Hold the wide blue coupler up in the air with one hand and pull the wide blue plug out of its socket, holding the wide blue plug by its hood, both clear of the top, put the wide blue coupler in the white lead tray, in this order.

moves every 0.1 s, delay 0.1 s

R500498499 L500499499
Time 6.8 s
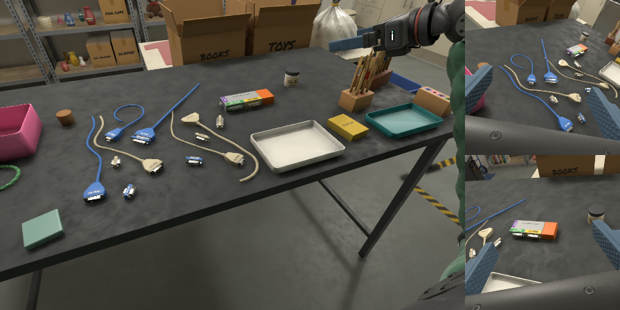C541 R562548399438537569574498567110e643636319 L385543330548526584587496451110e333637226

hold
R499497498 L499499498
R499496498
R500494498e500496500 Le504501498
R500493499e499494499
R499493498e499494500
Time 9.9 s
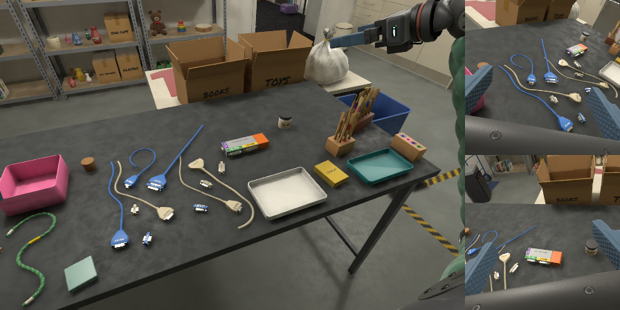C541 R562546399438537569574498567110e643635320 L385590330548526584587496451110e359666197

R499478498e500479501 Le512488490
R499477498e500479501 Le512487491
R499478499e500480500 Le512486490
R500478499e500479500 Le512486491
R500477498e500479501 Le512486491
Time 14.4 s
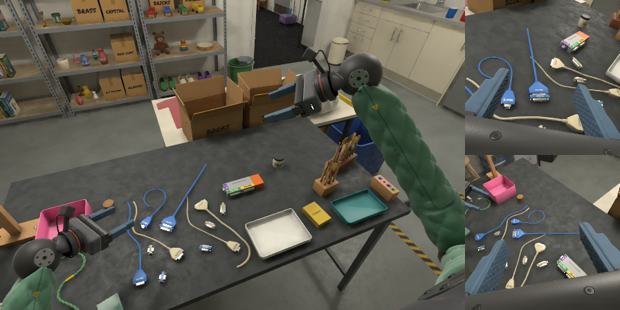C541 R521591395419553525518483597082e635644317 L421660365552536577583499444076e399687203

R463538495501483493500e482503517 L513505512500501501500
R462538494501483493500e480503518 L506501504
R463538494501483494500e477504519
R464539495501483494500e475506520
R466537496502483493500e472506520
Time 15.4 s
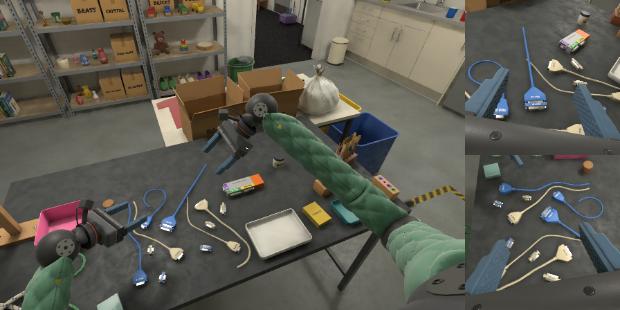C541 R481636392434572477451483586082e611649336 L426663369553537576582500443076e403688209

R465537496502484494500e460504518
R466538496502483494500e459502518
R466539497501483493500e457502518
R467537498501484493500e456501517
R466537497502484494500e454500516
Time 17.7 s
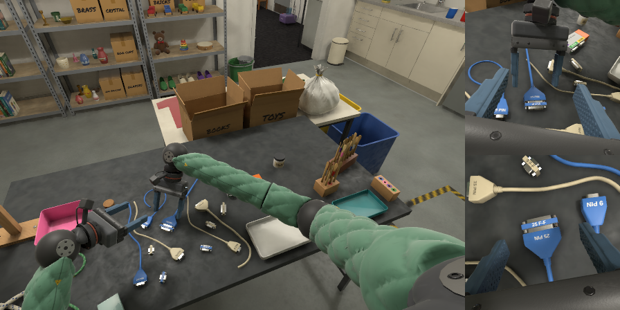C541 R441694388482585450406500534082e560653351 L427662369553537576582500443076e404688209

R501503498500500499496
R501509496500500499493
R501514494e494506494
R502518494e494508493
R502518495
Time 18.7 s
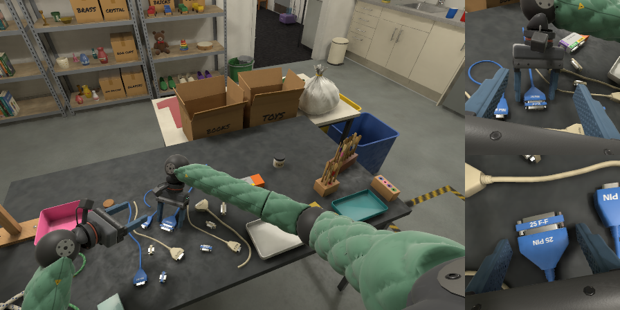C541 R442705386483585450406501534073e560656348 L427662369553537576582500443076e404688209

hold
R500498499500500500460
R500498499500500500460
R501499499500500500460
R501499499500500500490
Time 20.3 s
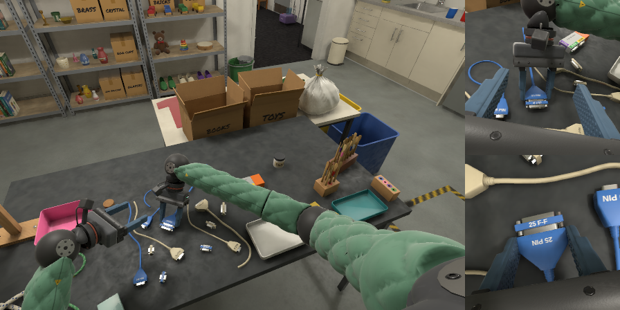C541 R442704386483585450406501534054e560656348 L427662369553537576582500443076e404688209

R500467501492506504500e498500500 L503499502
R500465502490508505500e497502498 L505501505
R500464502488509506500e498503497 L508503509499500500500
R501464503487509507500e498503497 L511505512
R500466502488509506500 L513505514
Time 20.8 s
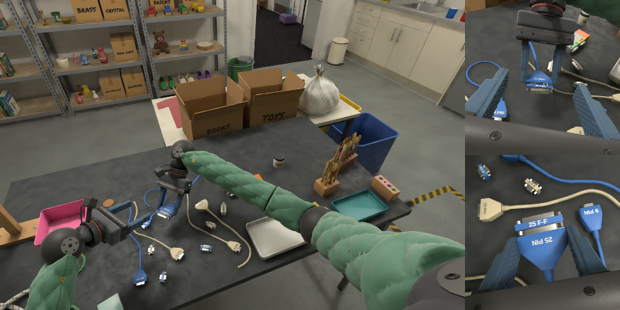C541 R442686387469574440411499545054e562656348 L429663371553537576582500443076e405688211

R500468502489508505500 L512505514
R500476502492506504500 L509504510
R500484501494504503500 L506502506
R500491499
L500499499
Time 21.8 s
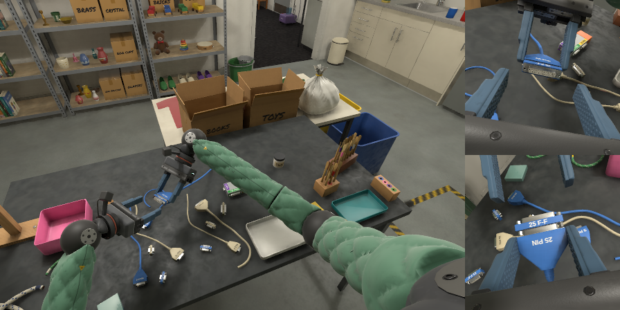C541 R442672389454559433418501557054e563658346 L434666378553538576582500443076e409689217

L499499499
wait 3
L502500502500500500496
L505502506500500500493
R500499499 L509504511
L511505514500500500497
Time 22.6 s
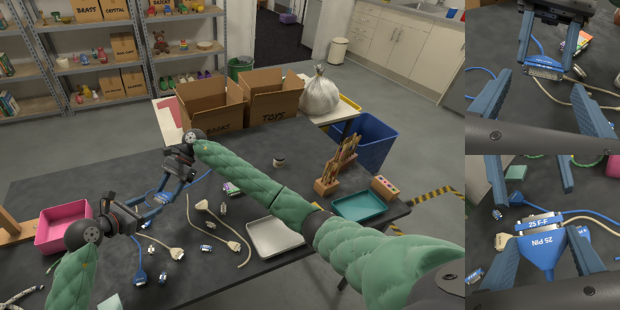C541 R442672389454559433418501557054e564658346 L436668380553538576582500443069e409689218

L510505513
L507503509e508500513
L504501505
L503500503
hold
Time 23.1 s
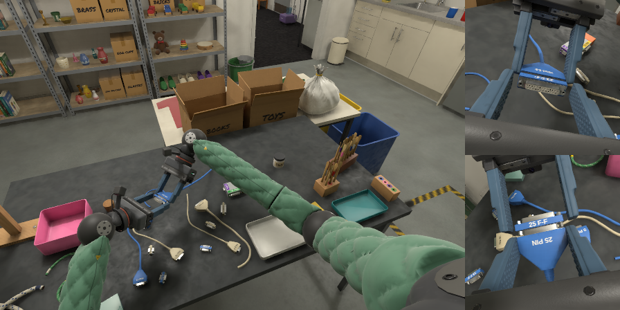C541 R442672388454559433418501557054e563658345 L440670386553538576582500443066e413689223

hold
L499499499501500500460
L500499499501500500460
L500499499500500500460
L500498499500500500460
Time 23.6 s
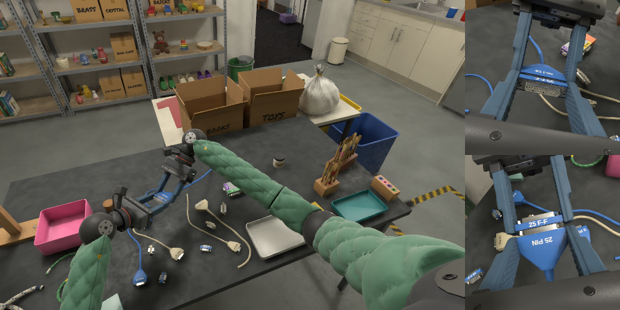C541 R442672389454559433418501557054e564658345 L440671386553537576582500443053e413689224

L500498498500500500490
L500498498500500500490
L500499499500500500490
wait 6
R500499500
R502500502
R503500503500502500500
R503500503500504499500
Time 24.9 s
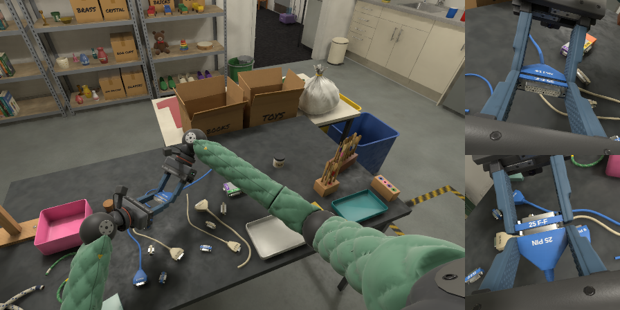C541 R442672389454559433418501557054e564658346 L440671387553538576582500443053e413689224

R503500503500506498500 L498497497
R503500503499507497500
R503500503500506497500
hold
R502501503501498500500
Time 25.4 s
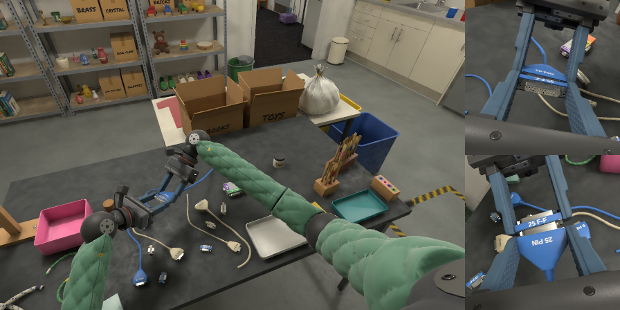C541 R443672389450558435422503563054e566659344 L441671387553538576582500443053e413689225

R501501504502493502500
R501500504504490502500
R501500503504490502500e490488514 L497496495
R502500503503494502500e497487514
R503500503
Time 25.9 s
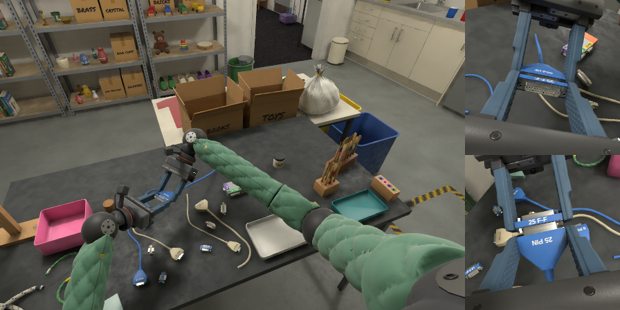C541 R443673390456558431415499553054e563656347 L441671387552538577583500444053e414689225

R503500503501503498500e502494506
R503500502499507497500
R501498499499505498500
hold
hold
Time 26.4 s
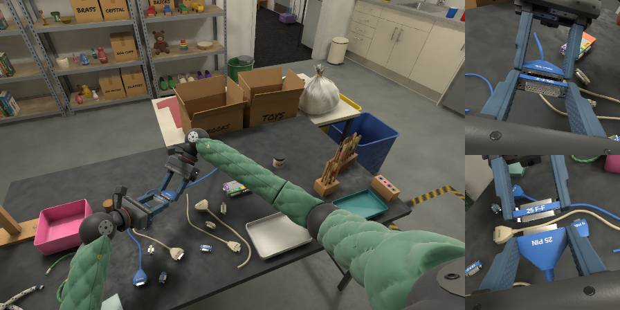C541 R444673391454559433417500556054e567654349 L440670386553538576582500443053e413689224

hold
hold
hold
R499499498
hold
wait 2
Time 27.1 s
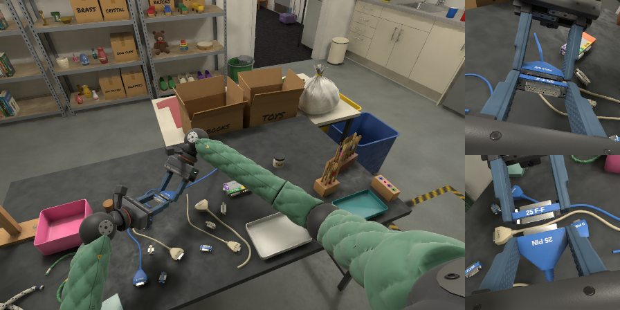C541 R443673391454559433417500556054e566654349 L440670386553538576582500443053e413689224

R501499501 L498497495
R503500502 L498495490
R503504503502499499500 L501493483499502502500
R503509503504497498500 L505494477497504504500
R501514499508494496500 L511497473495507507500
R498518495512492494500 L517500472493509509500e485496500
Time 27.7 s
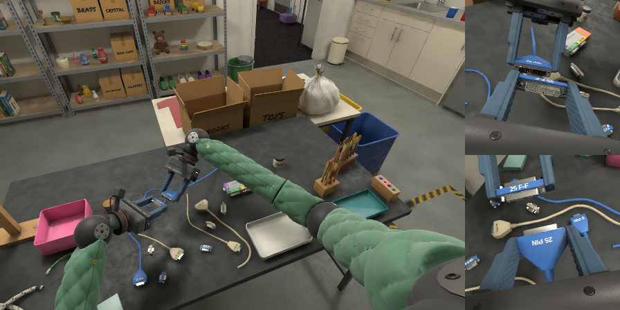C541 R445676393457561434416500555054e566653350 L441668380553541574581501441053e410689220

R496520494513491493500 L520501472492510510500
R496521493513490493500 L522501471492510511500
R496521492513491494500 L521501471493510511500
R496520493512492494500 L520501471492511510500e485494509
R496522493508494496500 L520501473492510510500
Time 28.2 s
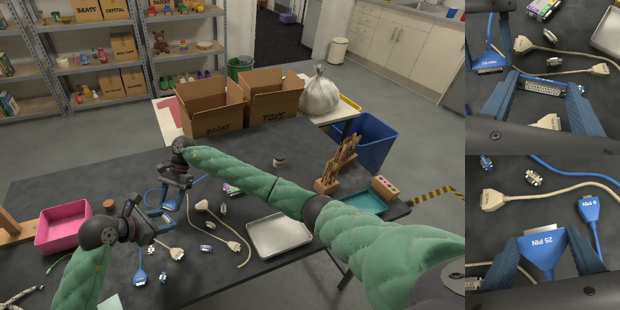C541 R443687390474578443409500541054e564650353 L450670366555559559570507429053e401686219

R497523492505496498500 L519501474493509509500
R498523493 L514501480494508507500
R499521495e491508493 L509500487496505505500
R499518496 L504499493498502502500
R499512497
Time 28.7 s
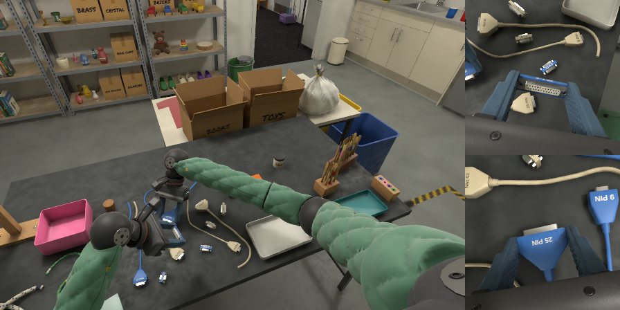C541 R442701387483585450406501533054e561652352 L460671353552574542555508417053e396684222

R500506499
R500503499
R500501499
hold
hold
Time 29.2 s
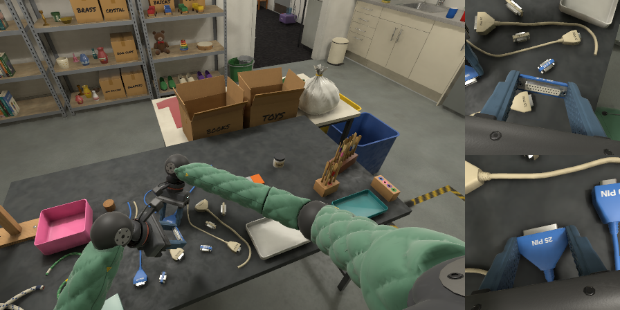C541 R441706387483585450406500534054e561653351 L460671353552575541555507417053e396684222

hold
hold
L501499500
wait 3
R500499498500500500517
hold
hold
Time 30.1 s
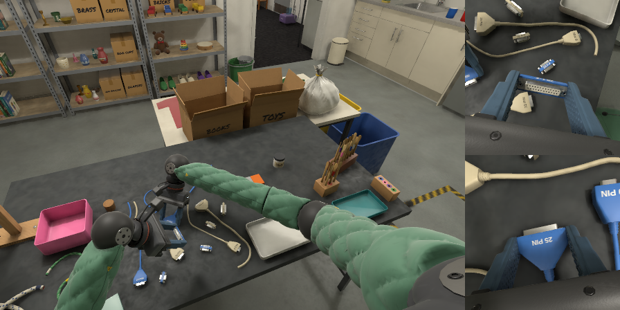C541 R441706387483585450406501534054e561653351 L461671353552575541555507417053e396684222

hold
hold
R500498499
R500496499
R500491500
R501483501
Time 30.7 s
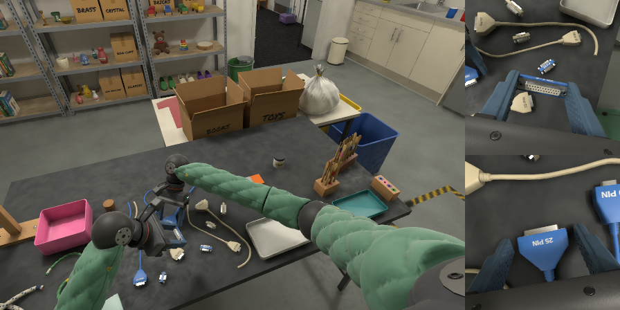C541 R441705386483585450406501534071e561653351 L461671353552575541555507417053e396684222

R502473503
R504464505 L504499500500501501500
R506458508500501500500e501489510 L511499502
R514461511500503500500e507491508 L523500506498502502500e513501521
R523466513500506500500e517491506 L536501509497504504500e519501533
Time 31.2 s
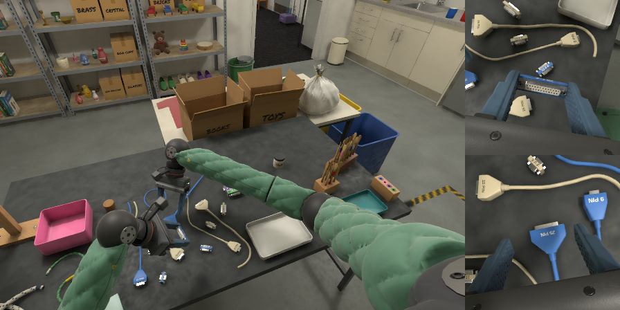C541 R444688390482585450406500535071e564649355 L464671354552576540554507416053e397684224

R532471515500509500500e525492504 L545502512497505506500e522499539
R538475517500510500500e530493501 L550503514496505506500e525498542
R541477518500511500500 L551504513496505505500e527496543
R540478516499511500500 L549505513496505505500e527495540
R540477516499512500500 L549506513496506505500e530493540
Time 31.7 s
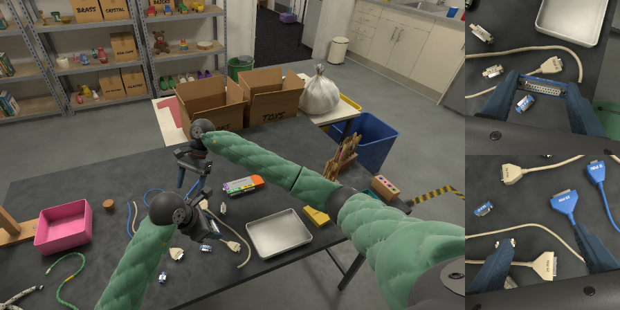C541 R463674399473585455414500551071e580644355 L489674361547583530545506411053e409684242

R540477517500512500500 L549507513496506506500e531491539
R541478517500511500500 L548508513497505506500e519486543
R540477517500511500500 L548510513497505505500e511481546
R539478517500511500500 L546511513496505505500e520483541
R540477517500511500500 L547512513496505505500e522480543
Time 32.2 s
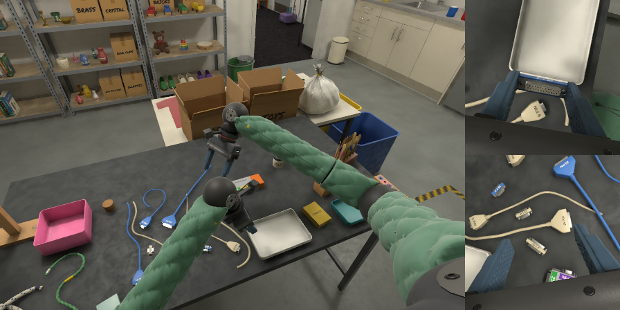C541 R485662409464585462427500569071e599639352 L516680369540590518535504406053e421678264

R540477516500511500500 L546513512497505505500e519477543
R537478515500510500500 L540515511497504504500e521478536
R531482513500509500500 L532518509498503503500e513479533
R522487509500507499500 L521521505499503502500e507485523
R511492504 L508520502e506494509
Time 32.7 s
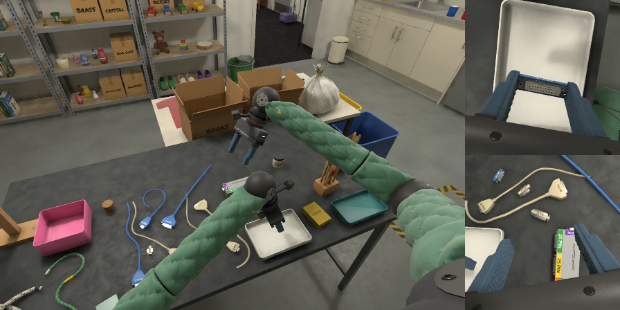C541 R504652417457585469442500581071e615631348 L537689375533594510527501404053e430667283

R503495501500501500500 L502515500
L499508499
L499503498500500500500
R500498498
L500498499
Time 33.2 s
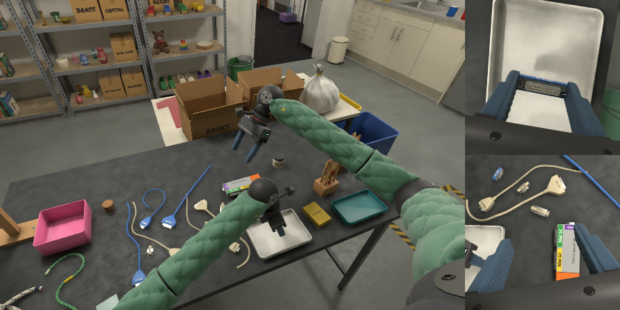C541 R506651418456585470443500582071e618630347 L539696375533594509526500404053e431667284

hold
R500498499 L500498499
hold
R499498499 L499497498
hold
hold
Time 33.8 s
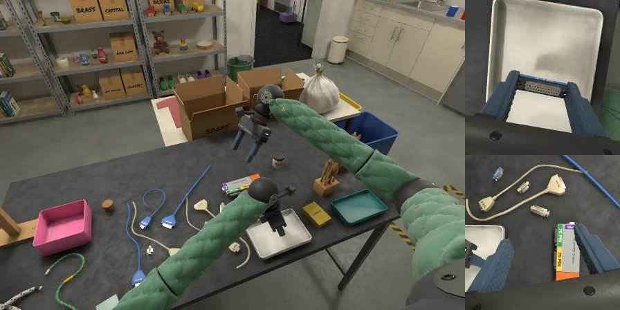C541 R506651418456585470443500582071e617630347 L539696375533594509526500404053e431667284

hold
L500503499
L499507499
L499511498
L500513498
L500512498
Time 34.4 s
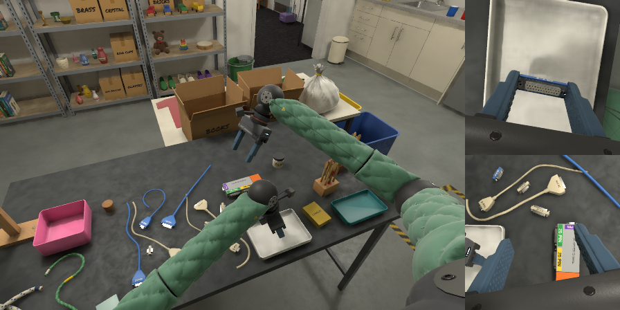C541 R506651418456585470443500582071e617630347 L539699375533594509526500403053e431667284

L499509499
L499506499
L499503499
L499501498
hold
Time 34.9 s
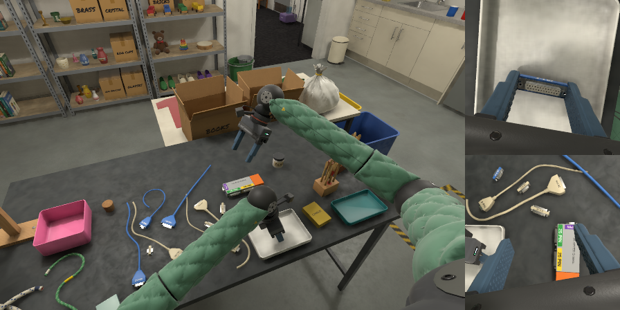C541 R506651418456585470443500582071e617630347 L539705375533594509526500404053e431668283

hold
L500498499
L500498499500500500517
hold
hold
hold
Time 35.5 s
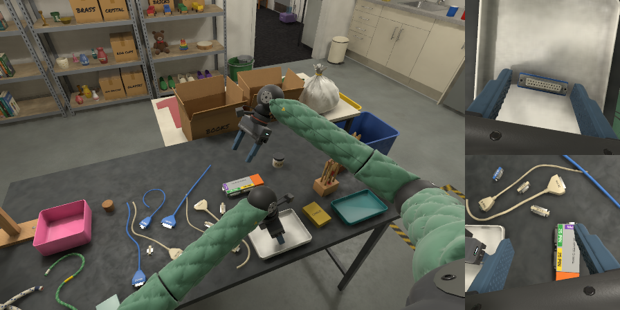C541 R506651418456585470443500582071e617630347 L539705375533594509526500404070e431668282

hold
L499495499e505499502
L498490499e504499503
L497483498e501496505
L495475497e499494507
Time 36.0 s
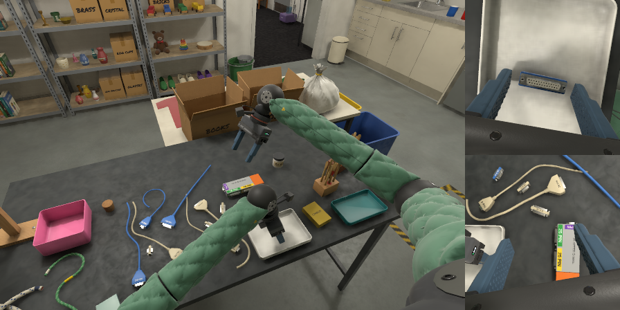C541 R506651418456585470443500582071e617630347 L538702375533594509526500404070e431668282

L493469497e497493509
L492465497e496493510
L491462497e496492511
L492464496e497491511
L494473497e499493509
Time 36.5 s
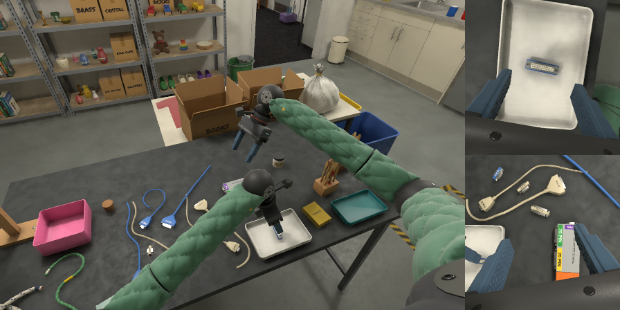C541 R506651418456585470443500582071e617630347 L535684374533594509526500404070e427665285

L496481498
L498490498
hold
hold
hold
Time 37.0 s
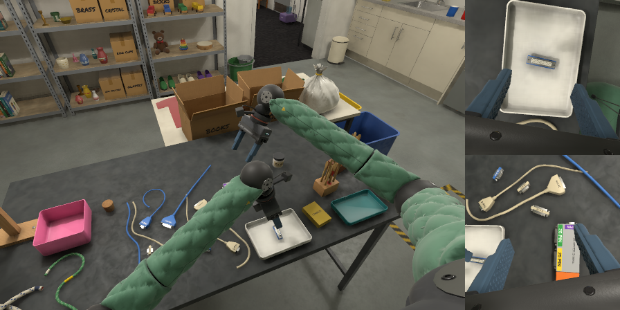C541 R506651418456585470443500582071e618630347 L533678374533594509526500404070e426664287

hold
hold
hold
hold
hold
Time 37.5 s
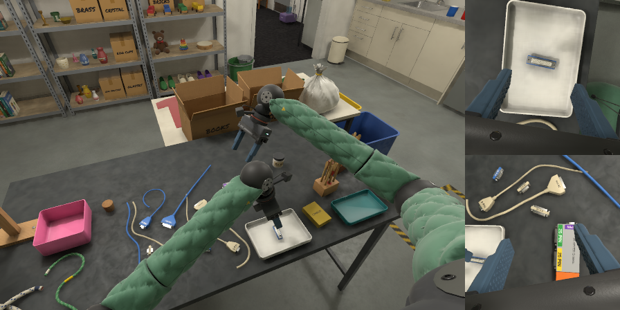C541 R506651418456585470443500582071e618630347 L533678374533594509526500404070e426664287

hold
hold
hold
hold
hold
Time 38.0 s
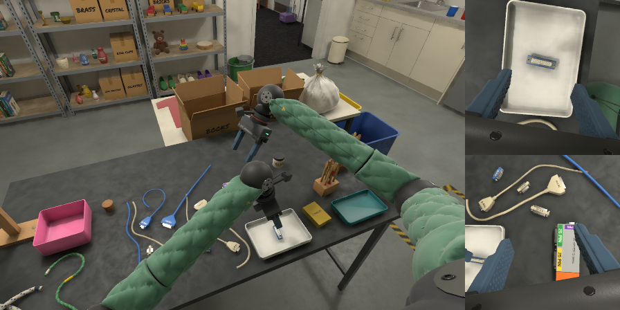C541 R506651418456585470443500582071e618630347 L533678374533594509526500404070e426664287

done
